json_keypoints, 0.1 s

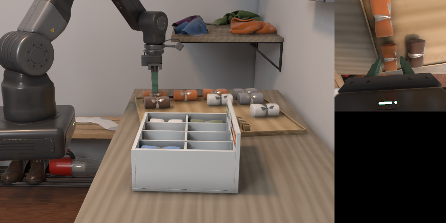R 430 271 60, 0 0 -100, -2 -100 0, 54. Base. Camera 363 -1267 419, 7 96 -28, 100 -7 0
{"arm": {"points": [429.9, 271.2, 180.0, 430.9, 307.8, 59.9, 429.3, 233.8, 60.2]}, "base": [0.0, 0.0, 0.000]}

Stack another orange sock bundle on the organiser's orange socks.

{"arm": {"points": [429.3, 271.6, 164.2, 430.3, 308.2, 44.1, 428.8, 234.2, 44.3]}}
